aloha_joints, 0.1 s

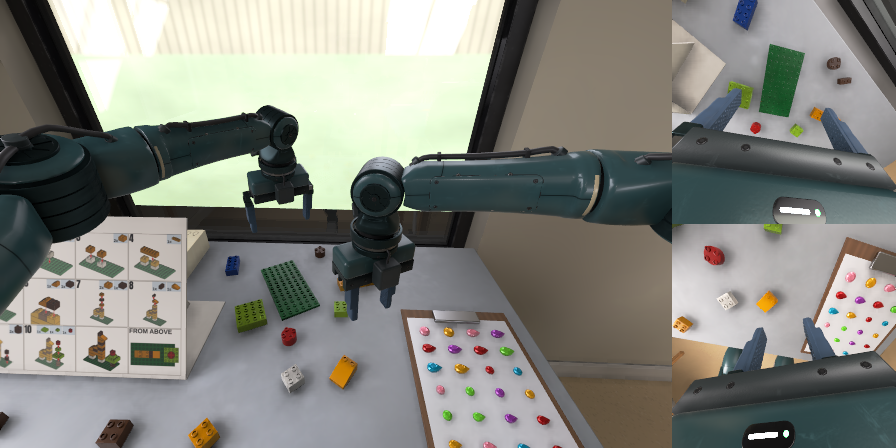R joints 106 21 -102 98 104 -82 49, 433 -37 912, 1 0 -100, 44 -90 1, 51. L joints 104 15 -105 54 96 -84 67, 637 148 950, 19 10 -98, 50 -87 1, 110. Torso joints 304. Base. Camera 119 4 1255, 85 4 -52, 4 -100 0
[1.822, 0.264, -1.829, 0.938, 1.682, -1.473, 1.171, 1.00, 1.846, 0.359, -1.773, 1.714, 1.807, -1.437, 0.856, 0.47, 0.304, 0.000, 0.000, 0.000]

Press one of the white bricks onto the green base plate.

[1.820, 0.264, -1.830, 0.938, 1.680, -1.471, 1.172, 1.00, 1.773, 0.200, -1.793, 1.651, 1.743, -1.378, 0.860, 0.47, 0.304, 0.000, 0.000, 0.000]
